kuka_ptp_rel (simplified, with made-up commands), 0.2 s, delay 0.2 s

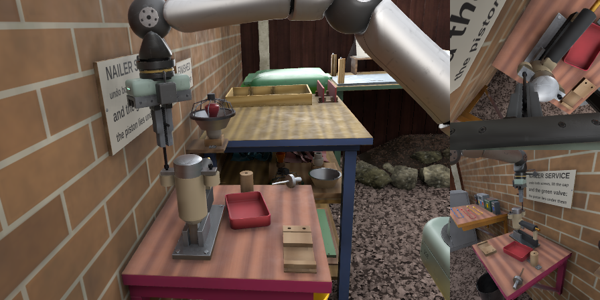R joints 24 40 43 64 -26 84 -116, 649 -10 243, 0 0 -100, -76 -64 -1, 4. Torso joints 383. Camera 429 643 441, 15 -94 -32, -99 -13 -6

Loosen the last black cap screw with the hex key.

PTP_REL {A1 0.19, A2 -1.22, A3 0.20, A4 -0.86, A5 0.68, A6 1.83, A7 0.07}
GRIP(0.4)
